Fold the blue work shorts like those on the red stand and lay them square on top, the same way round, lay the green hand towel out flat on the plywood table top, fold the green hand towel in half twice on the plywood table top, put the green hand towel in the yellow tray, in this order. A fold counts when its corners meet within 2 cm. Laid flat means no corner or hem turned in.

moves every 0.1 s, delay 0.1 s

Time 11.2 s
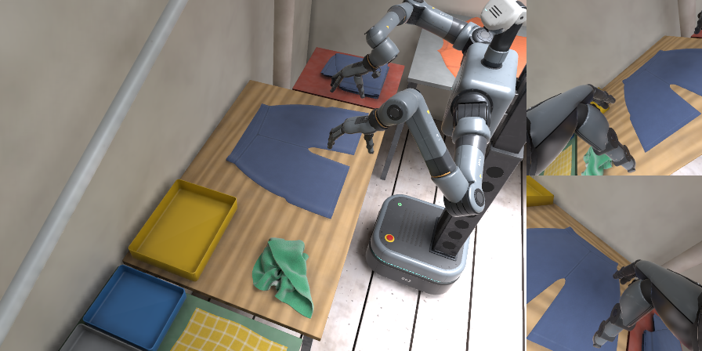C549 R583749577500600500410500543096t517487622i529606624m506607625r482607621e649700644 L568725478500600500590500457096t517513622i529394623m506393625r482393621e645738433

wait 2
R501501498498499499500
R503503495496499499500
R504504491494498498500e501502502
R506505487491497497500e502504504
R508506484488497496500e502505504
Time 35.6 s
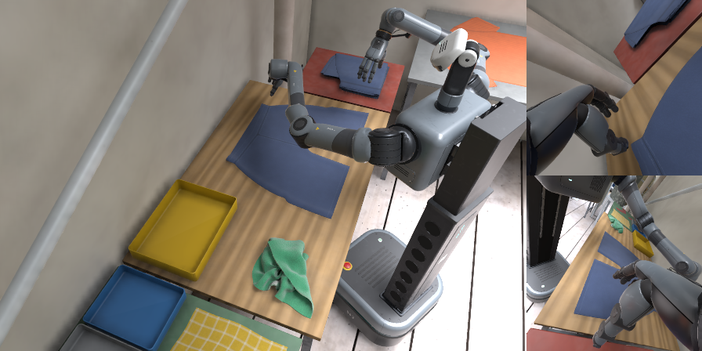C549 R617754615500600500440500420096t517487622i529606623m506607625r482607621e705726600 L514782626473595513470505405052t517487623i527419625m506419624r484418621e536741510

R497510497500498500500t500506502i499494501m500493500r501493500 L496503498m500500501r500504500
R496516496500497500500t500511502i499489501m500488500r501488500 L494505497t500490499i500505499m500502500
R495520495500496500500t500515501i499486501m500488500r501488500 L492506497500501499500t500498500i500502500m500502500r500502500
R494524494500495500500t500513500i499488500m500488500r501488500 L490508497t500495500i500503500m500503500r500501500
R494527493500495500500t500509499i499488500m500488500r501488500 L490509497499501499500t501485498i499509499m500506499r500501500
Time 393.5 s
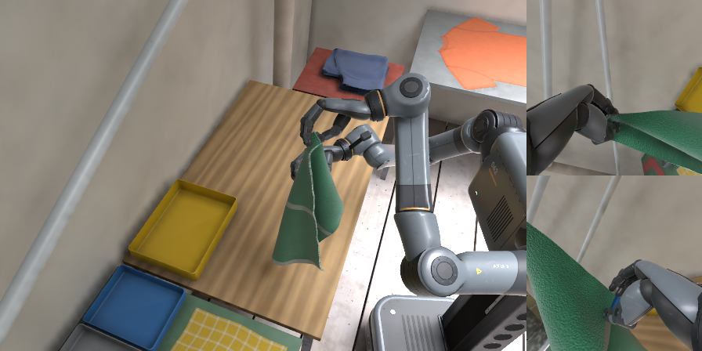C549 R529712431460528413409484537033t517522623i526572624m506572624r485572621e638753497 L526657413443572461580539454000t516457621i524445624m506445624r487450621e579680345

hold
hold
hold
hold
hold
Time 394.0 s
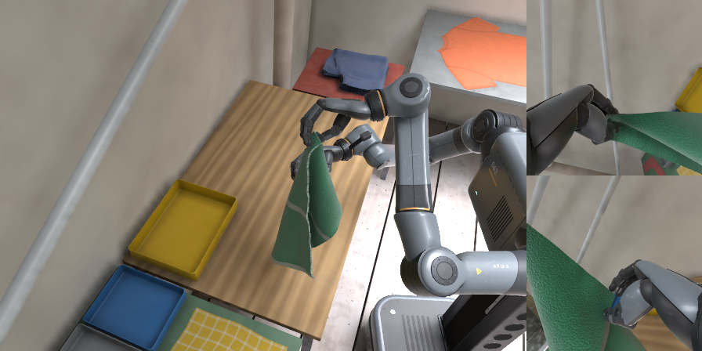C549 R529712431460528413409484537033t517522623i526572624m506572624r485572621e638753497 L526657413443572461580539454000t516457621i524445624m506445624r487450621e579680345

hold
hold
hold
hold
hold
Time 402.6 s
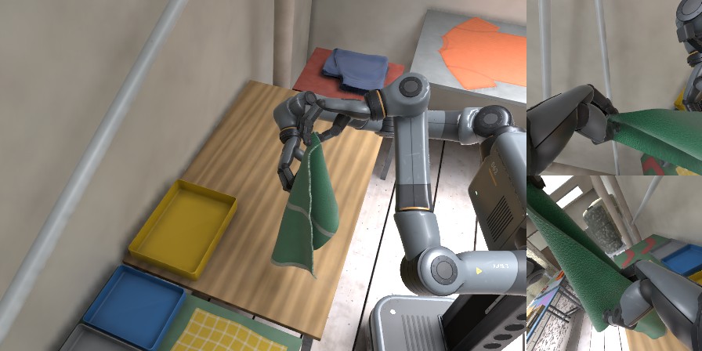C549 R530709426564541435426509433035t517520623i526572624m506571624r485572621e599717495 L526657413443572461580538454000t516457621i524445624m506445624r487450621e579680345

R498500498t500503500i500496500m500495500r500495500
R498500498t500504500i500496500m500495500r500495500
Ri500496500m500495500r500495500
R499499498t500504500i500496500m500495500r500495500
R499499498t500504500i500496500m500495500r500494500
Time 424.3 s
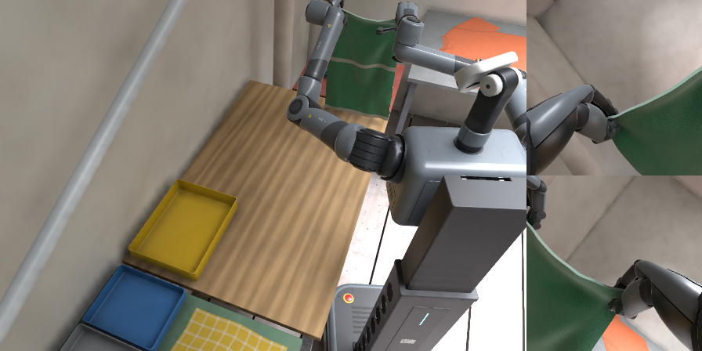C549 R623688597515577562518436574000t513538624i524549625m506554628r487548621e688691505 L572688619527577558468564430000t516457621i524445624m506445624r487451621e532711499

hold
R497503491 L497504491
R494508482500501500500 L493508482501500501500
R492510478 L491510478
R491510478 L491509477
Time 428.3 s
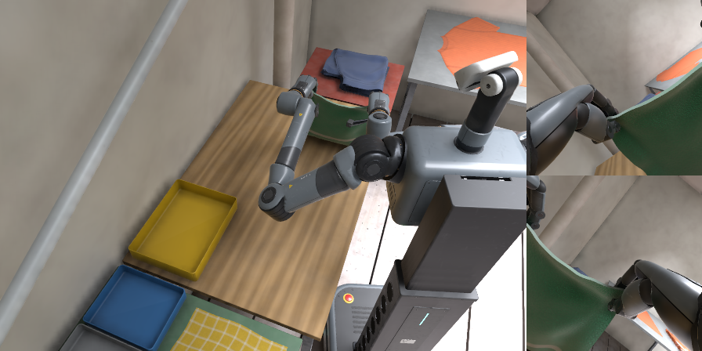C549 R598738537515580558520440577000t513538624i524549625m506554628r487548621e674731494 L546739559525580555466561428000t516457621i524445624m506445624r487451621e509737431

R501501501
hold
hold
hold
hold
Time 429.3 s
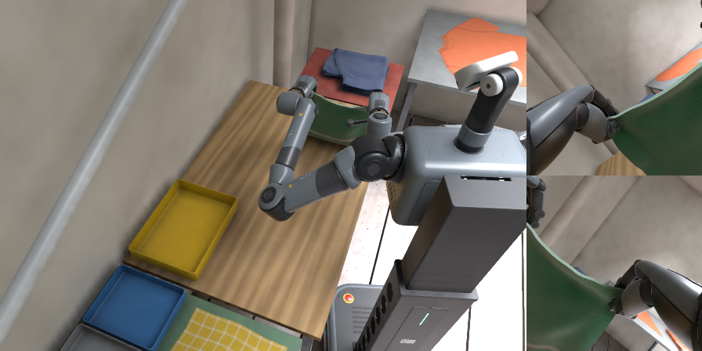C549 R598739538515580558520440577000t513538624i524549625m506554628r487548621e674731493 L546739559525580555466560428000t516457621i524445624m506445624r487451621e509737431

R502500502 L502500503500501500500 B498500502
R503500504 L503500505 B496500504
R502499504 L503499505 B495500507
R503499506500501500500 L503499506 B494500509
R504499508 L504500510500501500500 B492500511
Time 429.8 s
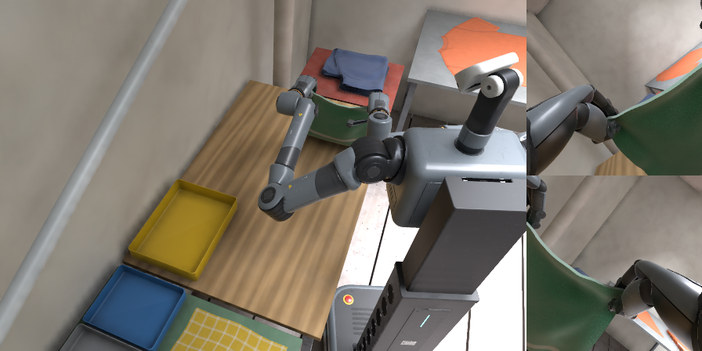C549 R597739537514580558519440578000t513538624i524549625m506554628r487548621e674731493 L545739559525580555467560428000t516457621i524445624m506445624r487451621e509737431

R506500510500501500500 L507500513500502500500 B491500513
R509500512500502500500 L510499515500502500500 B490500514
R511500514500503500500e507496503 L512499517500502500500 B489500516
R512500515500503500500e508495504 L513499519500502500500 B488500517
R512500516500503500500 L514499521500503500500 B486500519
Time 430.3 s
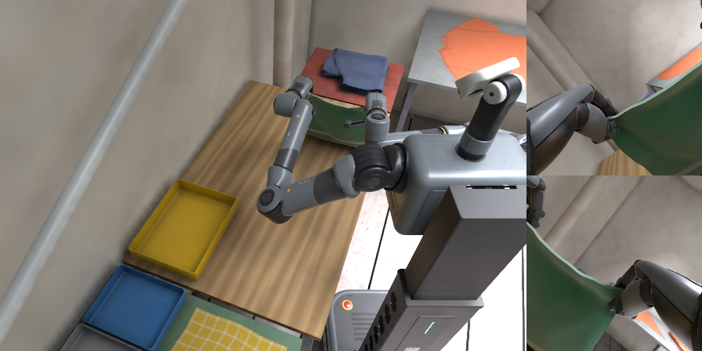C549 R595739537514580558518440578000t513538624i524549625m506554628r487548621e673730491 L542739558524580555468560427000t516457621i524445624m506445624r487451621e508737430

R513499517501503501500 L515499523500503500500 B485500519
R515499517501503500500 L516499524501503500500 B485500520
R516499518500503500500 L518500525501504500500 B485500521
R516500520500504500500 L519500527500504500500 B484500522
R517500521500504500500 L520499527500504500500 B483500523
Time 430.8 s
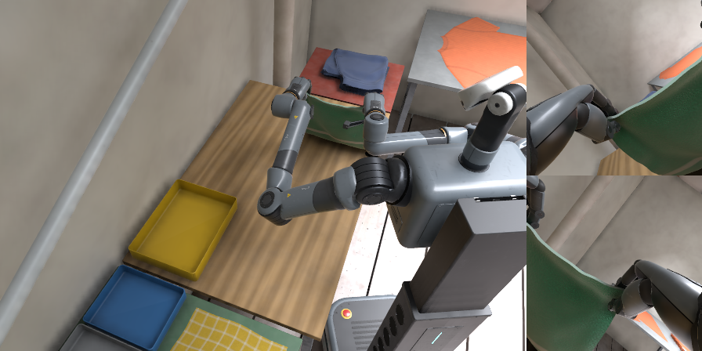C549 R593738537512580559517440578000t513538624i524549625m506554628r487548621e672729488 L540739557524580556469560427000t516457621i524445624m506445624r487451621e508737428

R518500521500504500500 L520499527500504500500 B483500523
R518499520500504500500e511495503 L520499527500504500500 B483500523
R518500520500504500500e511495503 L521499529500504500500 B483500523
R519500521500505500500e511496503 L522500529501504500500 B484500523
R519500521500505500500 L522500528501504500500 B484500522
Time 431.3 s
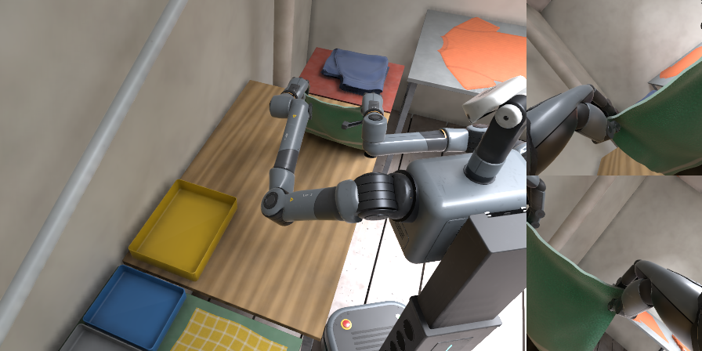C549 R591739536512580559516440578000t513538624i524549625m506554628r487548621e671727484 L539739556523580555469560426000t516457621i524445624m506445624r487451621e511736426

R518499520500504500500 L522500528500504500500 B484500521
R519500519500504500500 L521499527500504500500 B485500520
R519500518501504501500 L521498525500504501500 B486500520
R517500518500504500500 L520499524500504500500 B486500519
R516500516500504500500 L519500523500504500500 B487500517
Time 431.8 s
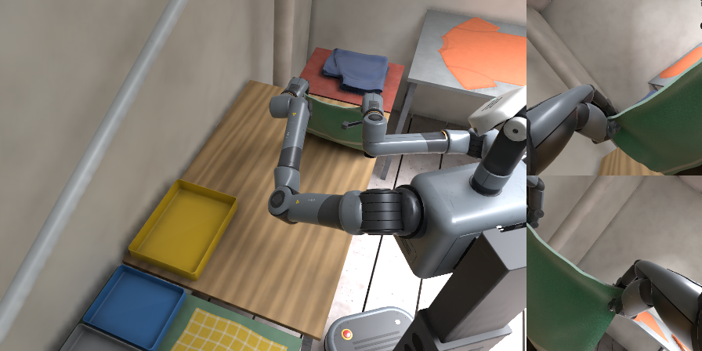C549 R592739536512580559517440578000t513538624i524549625m506554628r487548621e671726481 L539739556523580555469560426000t516457621i524445624m506445624r487451621e516733426

R516500515500504500500 L518500522501503500500 B488500515
R516500514500503500500e510496502 L518499520501503500500 B490500514
R515500512500503500500e509495503 L517499518500503500500 B491500512
R513500511500503500500 L515500516500503500500 B492500510
R511500509500503500500 L513501513500502500500 B493500508
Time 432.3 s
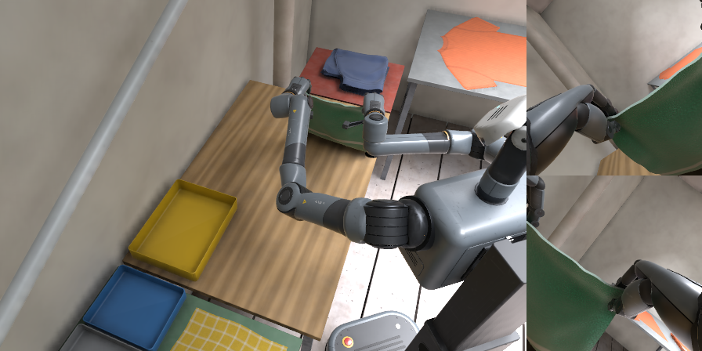C549 R593739536513580559517440578000t513538624i524549625m506554628r487548621e672725478 L541739557524580555468560427000t516457621i524445624m506445624r487451621e522729426

R510499507 L511499510500502500500 B495500507
R508499505500501500500 L509499508 B497500505
R507500503500502500500 L509500506500501500500
R507500502 L508500505500501501500
R506500502 L506500504500501501500
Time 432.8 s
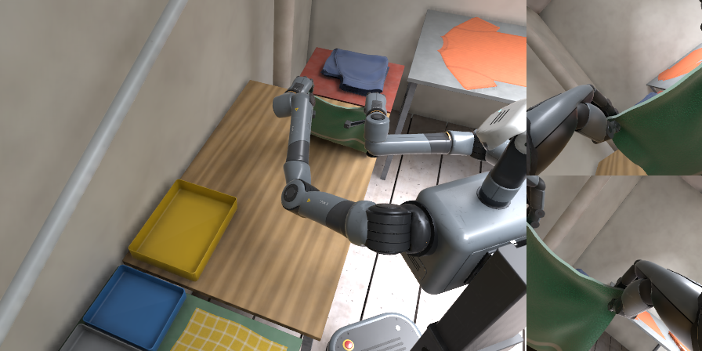C549 R595739537514580558518440578000t513538624i524549625m506554628r487548621e673725477 L543739558525580555467560427000t516457621i524445624m506445624r487451621e525727427

hold
R502500500 L502500500
hold
hold
R499500499 L499500500
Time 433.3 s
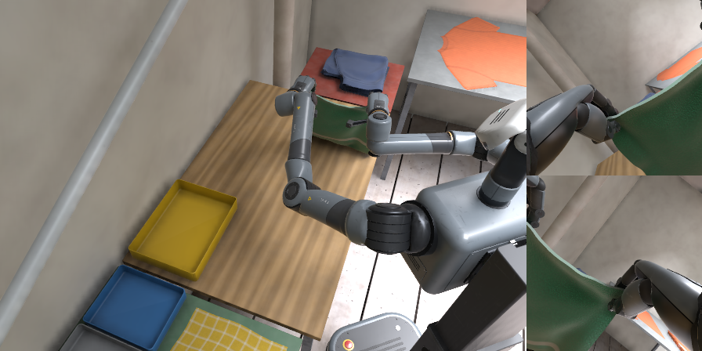C549 R597739537514580558519440578000t513538624i524549625m506554628r487548621e674725477 L545739559524580555466560427000t516457621i524445624m506445624r487451621e526726428

hold
L500499499
R500499500 L500499499
L500500500
R500500500
hold
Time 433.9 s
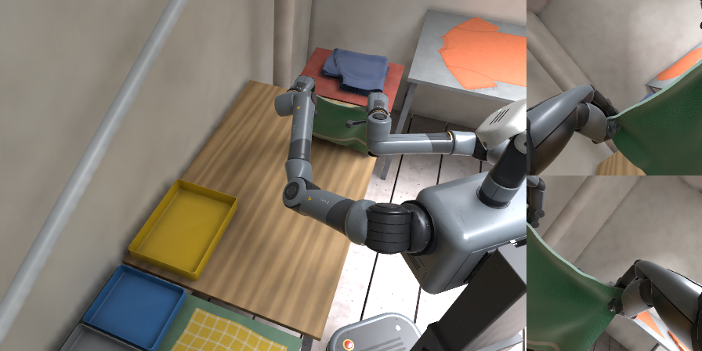C549 R597739537514580558519440578000t513538624i524549625m506554628r487548621e674725477 L545739559524580555466560427000t516457621i524445624m506445624r487451621e526726428

hold
hold
hold
hold
R499502496 L499503497
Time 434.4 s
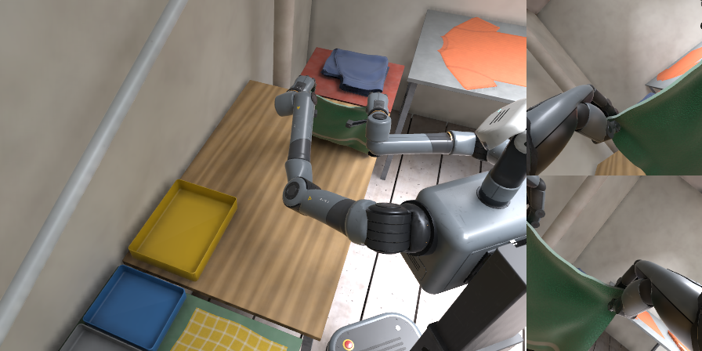C549 R597739537514580558519440578000t513538624i524549625m506554628r487548621e674725477 L545739559524580555466560427000t516457621i524445624m506445624r487451621e526726428

R498505493 L498506493
R496509490 L496509489
R495512487 L495511487
R495514484 L494514485
R494515483 L494515483
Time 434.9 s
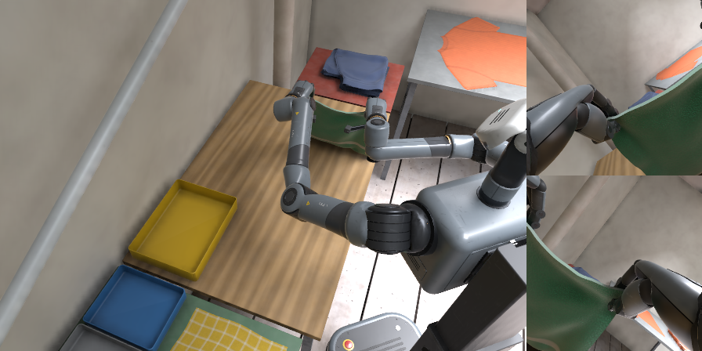C549 R595742533514580558519440578000t513538624i524549625m506554628r487548621e673727476 L543742555524580555467560427000t516457621i524445624m506445624r487451621e525729424

R494516483499500500500 L494516483499501500500
R494516483 L493516483
R493516483 L493516483
R493516483e493506495 L494516483
R494516483e493506495 L494516483
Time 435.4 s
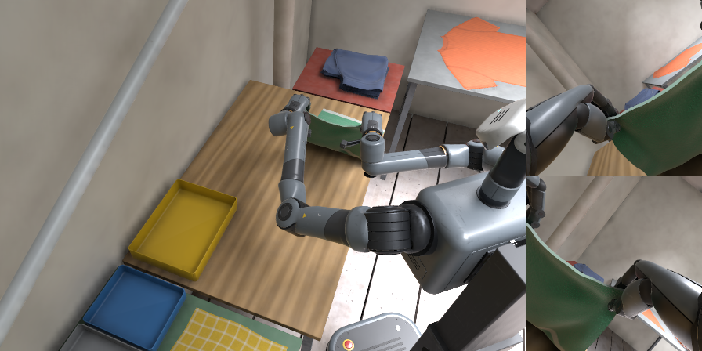C549 R591751524514580558519441578000t513538624i524549625m506554628r487548621e670733472 L539751546525580554466560427000t516457621i524445624m506445624r487451621e521735415

R494516483499501501500e493508494 L494516483499500500500
R493517483 L494516483
R493516483 L494516483
R494516483 L493517483
R494517483 L494517484
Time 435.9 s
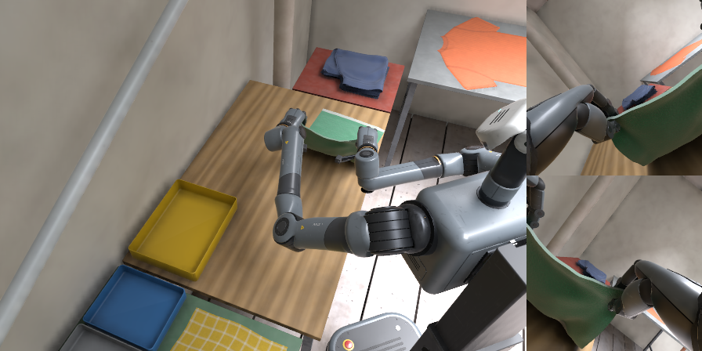C549 R587760515514581557520441578000t513538624i524549625m506554628r487548621e666737469 L536760537525581554466559427000t516457621i524445624m506445624r487451621e519739406

R493517483 L494517484
R494517484 L493517484
R494516484 L493517483
R493516484 L494517483
R493517483e492505493 L494517484
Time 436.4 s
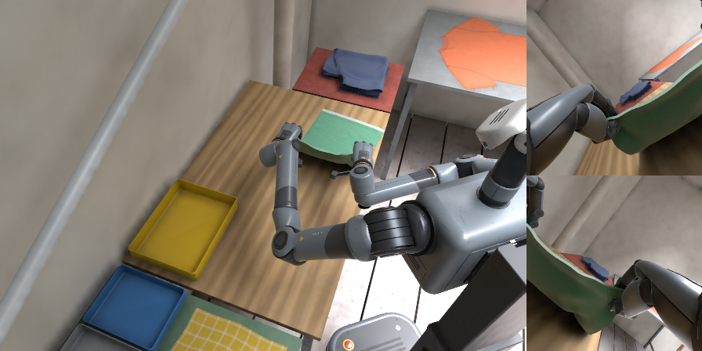C549 R584769506514581557520441578000t513538624i524549625m506554628r487548621e662742464 L532769528525581554466559427000t516457621i524445624m506445624r487451621e518743397

R494517483 L494517484
R494517484 L494517484
R494517483 L494517484
R494517483 L494517484
R494517483 L494517483
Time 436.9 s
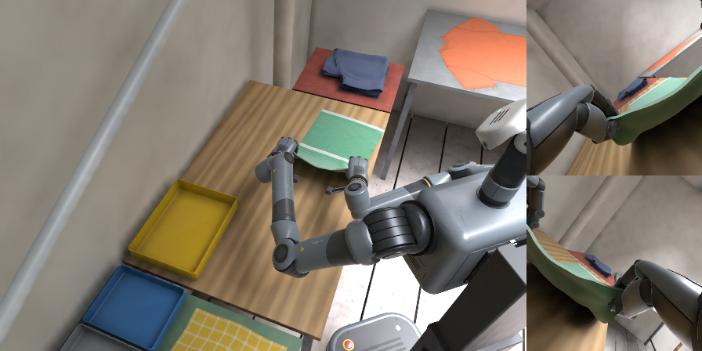C549 R580779498514581557520441578000t513538624i524549625m506554628r487548621e657745459 L528778519525581554466559427000t516457621i524445624m506445624r487451621e519746390

R493516484 L494516483
R493516484 L494517484
R494517483 L493517484
R494517484 L493517484
R494516485 L495516485
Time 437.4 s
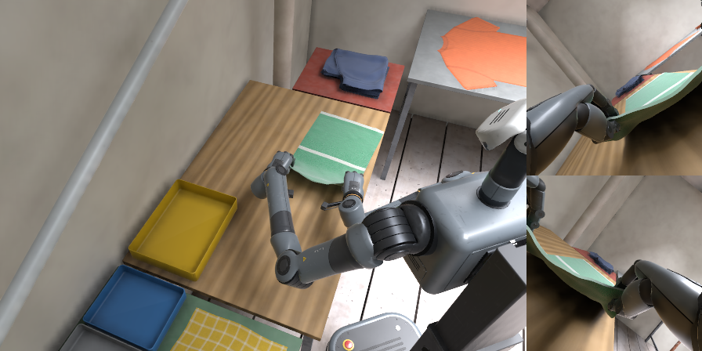C549 R576788489514581557520441578000t513538624i524549625m506554628r487548621e652749453 L525788511525581554467559427000t516457621i524445624m506445624r487451621e521749383

R495514486 L495514487
R496510490 L496510490
R497507493 L497508492
L499504496
R500501499
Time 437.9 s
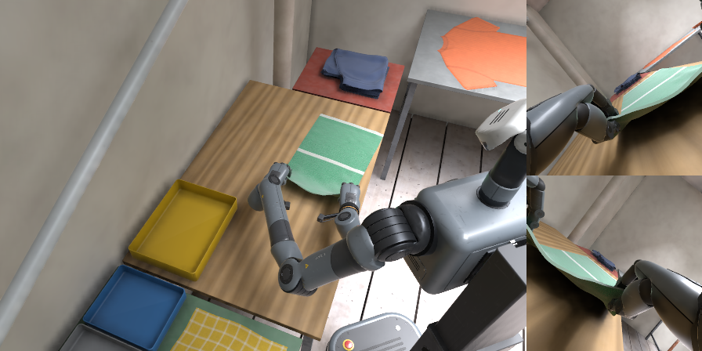C549 R574794482514581557520441578000t513538624i524549625m506554628r487548621e649751447 L522794504525581554467559427000t516457621i524445624m506445624r487451621e522751379

hold
hold
hold
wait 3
B495500507
B484500522
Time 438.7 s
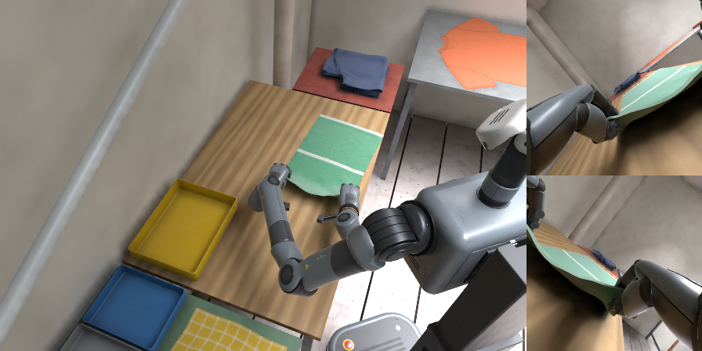C549 R574795482514581557520441579000t513538624i524549625m506554628r487548621e649751447 L522795504525581553467559426000t516457621i524445624m506445624r487451621e522751379

R500499497 L500499497 B474499536
R500497494 B473499539
L499497495 B482499527
L500500502
R500504508 L501504508
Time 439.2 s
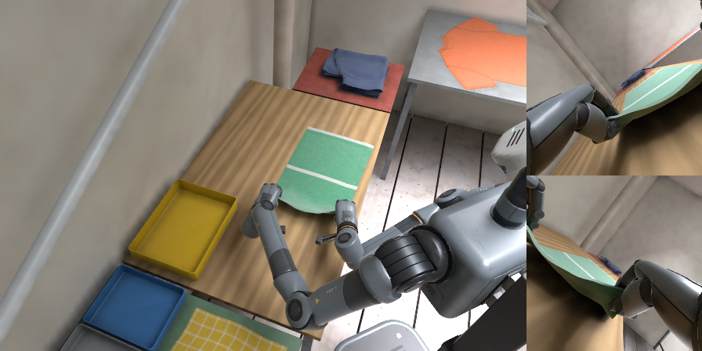C549 R566794464507580559511441580000t513538624i524549625m506554628r487548621e644751439 L512794480519580557475560424000t516457621i524445624m506445624r487451621e526751358

hold
hold
hold
hold
hold
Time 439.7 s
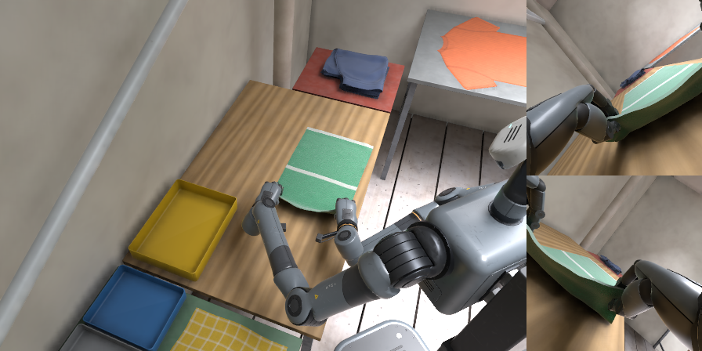C549 R567794466508581558512441580000t513538624i524549625m506554628r487548621e645751439 L513794483519581556474559424000t516457621i524445624m506445624r487451621e526751359

hold
L500500501
R501499499 Le497497500
R500499499
hold
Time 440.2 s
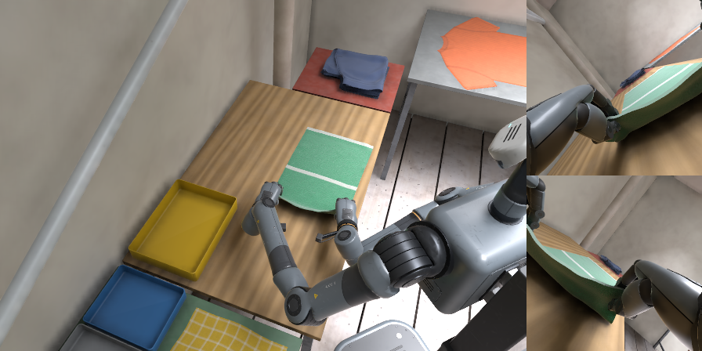C549 R567795466508581558512441580000t513538624i524549625m506554628r487548621e645751439 L513795483519581556474559424000t516457621i524445624m506445624r487451621e526750359

hold
hold
hold
R500501498 L500501499
R499502497 L500502499500501500500
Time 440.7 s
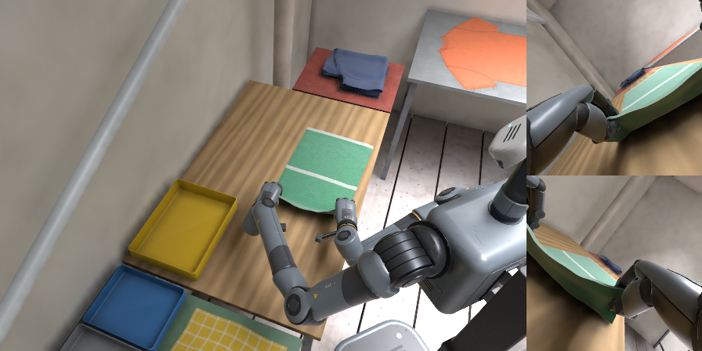C549 R567795466508581558512441580000t513538624i524549625m506554628r487548621e645751439 L513795483519581556474559424000t516457621i524445624m506445624r487451621e526750358

R498503495500501500500 L499503499
R497504494e493498498 L498504499500501500500
R497505493500501500500e492497499 L498505498500502500500
R497505493e492497497 L498505498
R496505492500501500500e492499494 L498505498500502500500
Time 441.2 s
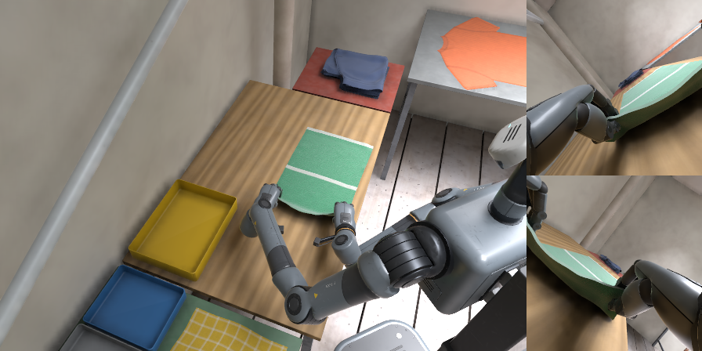C549 R565797464509581558513441580000t513538624i524549625m506554628r487548621e642751437 L513797482521581555472559424000t516457621i524445624m506445624r487451621e526751359

R496505493500501500500 L498505498
R497505493499501500500 L498505498500501500500
R497504494499501500500 L498505499500501500500
R498504495500501500500 L499504499500502500500
R499503496
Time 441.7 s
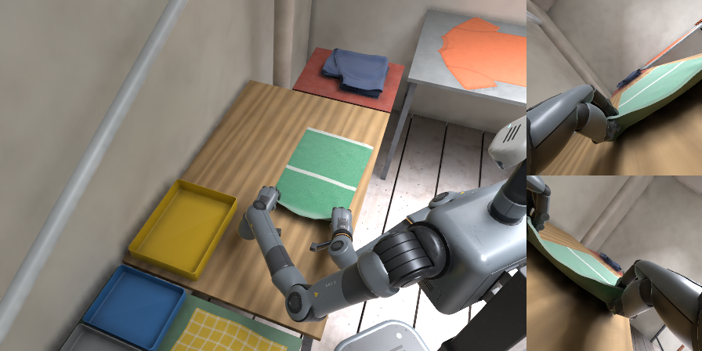C549 R563800460510581558514441580000t513538624i524549625m506554628r487548621e639751434 L511800481522581555470559425000t516457621i524445624m506445624r487451621e526751361

L500501500
hold
hold
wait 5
R499499499t508535482i498481490m500484491r500502501 L500499500t506472485i498519491m500509495r500498500
Rt505516493i500500499m500497495r499509501 L500499499t503490495i500506496m500499498r499492500
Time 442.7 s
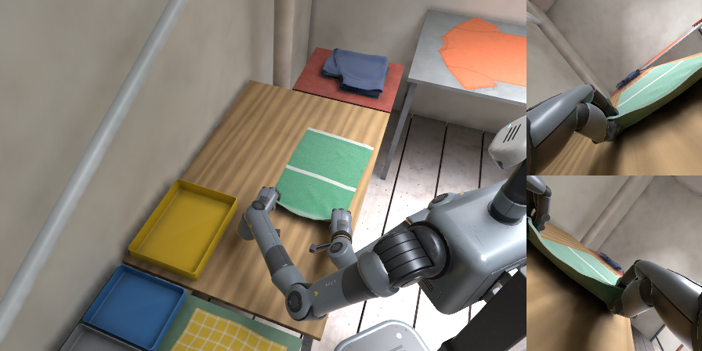C549 R563800459510581558514441580000t513538624i524549625m506554628r487548621e638751433 L511800481523581555469559425000t516457621i524445624m506445624r487451621e527751362

R499498499t504493499i501514500m500513499r498521502 L500498499t501512501i501490500m500488500r498479502
R500498498t504484501i502519500m500515499r499516500 L499498498t501520502i501485500m500485500r499484500
R500498498t504480501i502519499m500515498r499509499 Lt501523503i501484501m500486501r499491499
R500499499t501487501i501511500m500507498r499506499 L500499499t500513502i501491501m500493501r499495499
R499499499t500496500i500503500m500502499 L500498499t500504500i500498500m500499500
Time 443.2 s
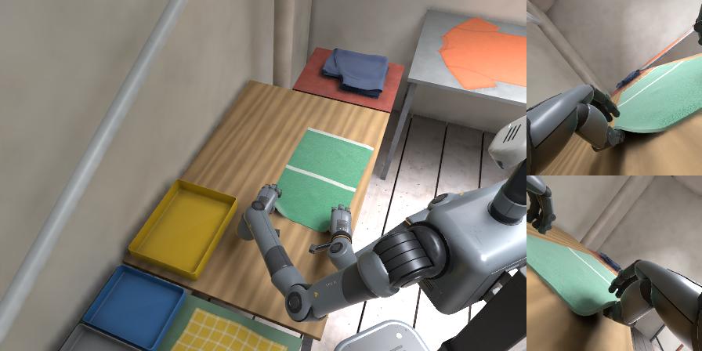C549 R563799459510581558514441580030t518524624i526570624m506570625r486566621e638751432 L511800481523581555469559425030t517476624i526429625m506429624r486433621e526751361

R499498499 L499498498m500501500
R500498499t499501500
R500499499 L499499499
R500499499 L500498499
R500499498 L500498498
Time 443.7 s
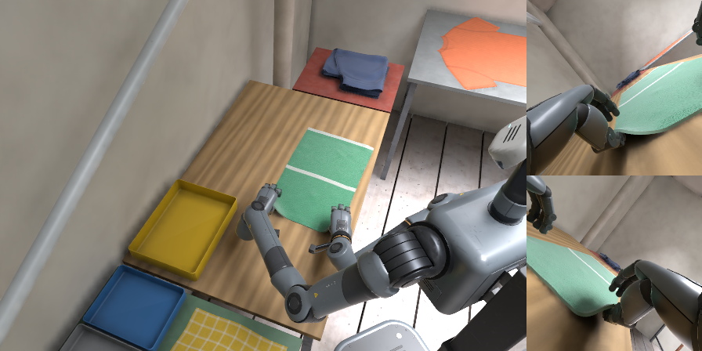C549 R562799458510581558514441580032t517522624i526571625m506571625r485570621e637751432 L511799480523581555469559425031t517477623i526429625m506429624r485430621e526751361

R500499499
hold
hold
hold
R499500496500499500500t500495500i501506500m500506500r499506500 L498500497t500506500i501494500m500494500r499493500
R498499490499498500500t500493500i501507500m500507500r499508500 L496500493499499501500t500508500i501492500m500492500r499492500
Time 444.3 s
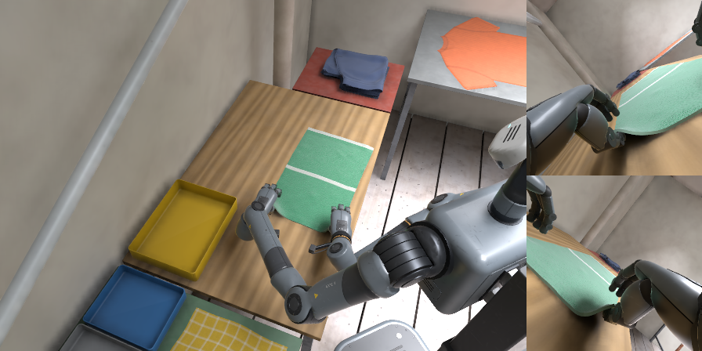C549 R562798458510581558514441580032t517522624i526571625m506571625r485571621e637751432 L511798480523581555469559425032t517477623i526429625m506429624r485429621e526751360

R497499484498496500500m500506500 L494499488499498501500
R496499480497494500500e499499501 L493499484499497501500i500497500
R496498477496492500500i500501500e501498504 L492499481497496501500
R497496477494491500500 L492497481496495501500
R499495479492490500500 L494494483495494501500
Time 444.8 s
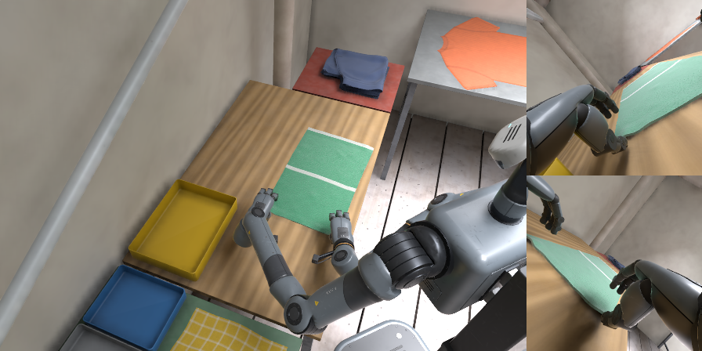C549 R560798448504584554506446584046t517516624i526578625m506578625r485578621e637751432 L506798472518583553472556422047t517485623i526422625m506421624r485422621e525750353

R502492483492489500500 L495491485494493502500
R506487490492490500500 L499487491493491502500
R510483498492491499500 L503483497493490501500
R512480504493491499500 L507479500493491501500e492487488
R513478507494492499500 L509477501494492501500
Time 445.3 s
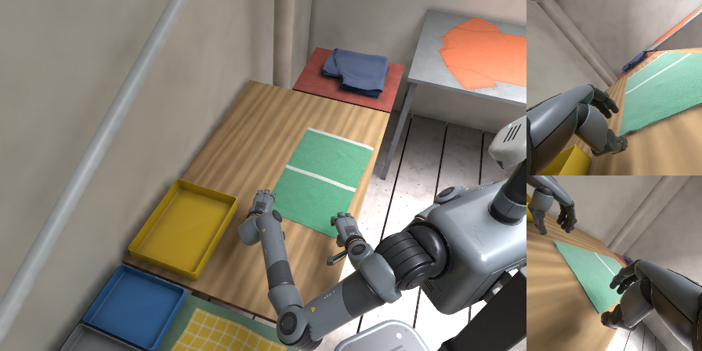C549 R562792441496591541489459591046t517515624i526578625m506578625r485578621e645751439 L505792466508589544484545412047t517485623i526422625m506421624r485422621e520742342

R514477509495494499500e518492523 L509477500495492501500
R514477510496494499500 L509478500495492500500
R514478511495494498500 L508478500494492500500
R514479512495494498500 L508480500494492501500
R515482515496494499500 L509482500495492501500
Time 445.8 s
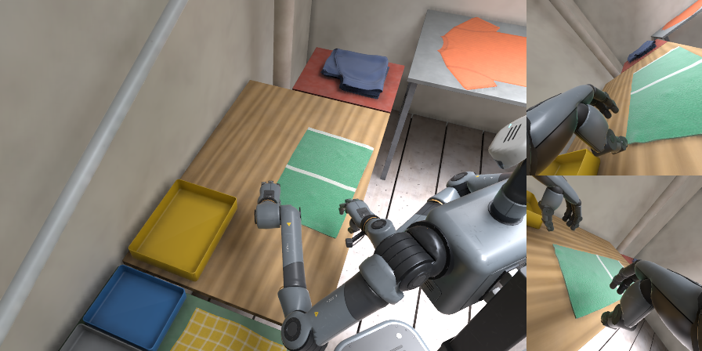C549 R570779446493595531477469592046t517515624i526578625m506578625r485578621e656748451 L510779466502594535496535406047t517485623i526422625m506421624r485422621e523744339

R516484517496494499500 L509484500495493500500
R516486518497495499500e525488517 L509486501496494500500
R516488519498496499500 L509488502497495500500
R516489520498497499500 L510490502498496499500
R517490520498497499500 L510490502498496499500
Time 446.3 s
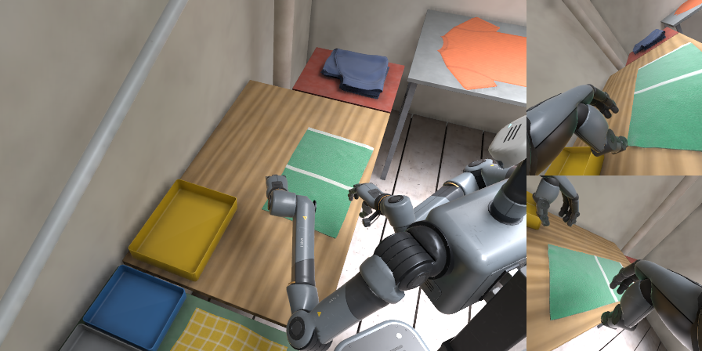C549 R578772455492597524467475591046t517515624i526578625m506578625r485578621e670742459 L514772466498596528508528404047t517485623i526422625m506421624r485422621e526748342

R517490520499497499500 L510490503498497500500
R516491520499498499500 L509491503498497500500
R516492521499498499500e525485508 L509492503498496500500
R515492522499497500500e526483508 L509492503498496500500
R515493522499497500500e526484505 L509493503498497499500
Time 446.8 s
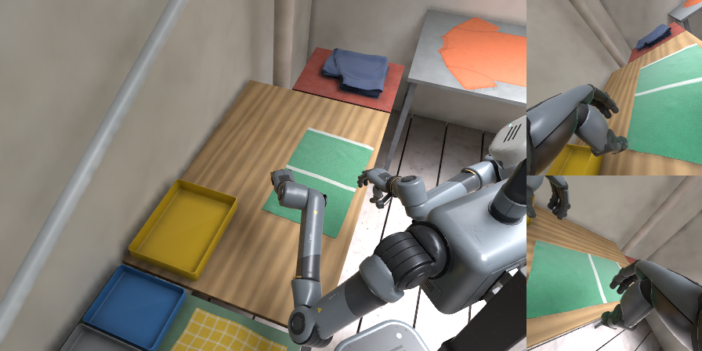C549 R587767466492597521462478590046t517515624i526578625m506578625r485578621e684736464 L519767467496597524514525404047t517485623i526422625m506421624r485422621e527750346

R516494522498498499500 L509494504498497499500
R516494522499498499500 L508494504498497500500
R515494522499497499500 L508494504498497500500
R514495523 L508495504498497500500
R514495523499498500500 L508496504498497500500
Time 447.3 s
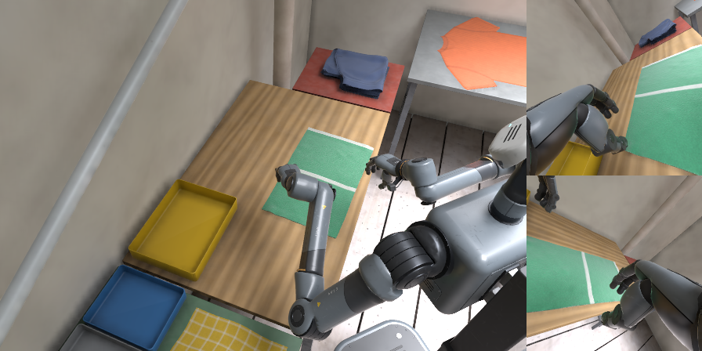C549 R596763478492598518457481588046t517515624i526578625m506578625r485578621e698728465 L524763469496598521520521404047t517485623i526422625m506421624r485422621e528751351

R514496523499498500500e522482499 L508496505499497500500
R514496524499498499500e520480500 L508496505499497499500
R514496524499498499500 L508497505498497499500
R514497524499498500500 L507497505498497500500
R513498524499498500500 L507498505498497500500
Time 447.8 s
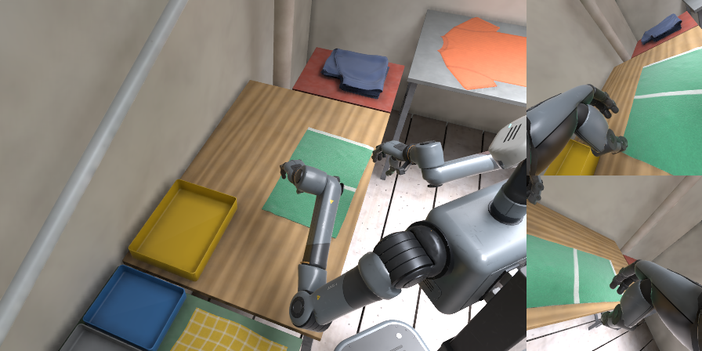C549 R604761490493599515454483587046t517515624i526578625m506578625r485578621e709718464 L528762471495598517526518405047t517485623i526422625m506421624r485422621e529753356

R513498524499498500500 L507498505
R513498525499498500500 L507498505499498500500
R513498524499498499500 L507499505499497500500
R511498523499498499500 L506499505499497499500
R510499520499498500500 L506500504498498499500
